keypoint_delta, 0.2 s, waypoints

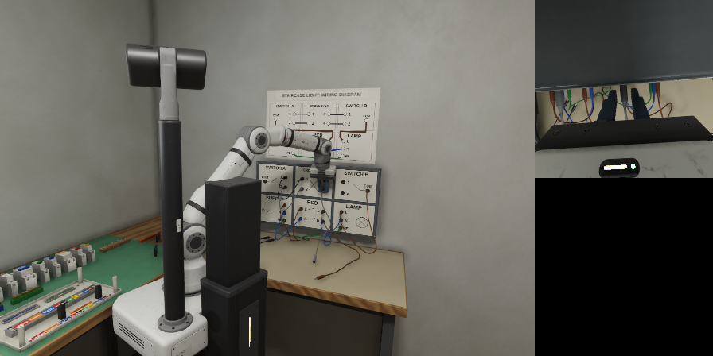R 269 285 1444, 15 92 36, 93 0 -37, 23. Base. Camera 556, 0 16 99, 100 -2 0

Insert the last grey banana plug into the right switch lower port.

R499496497493500504508500498 B500500500
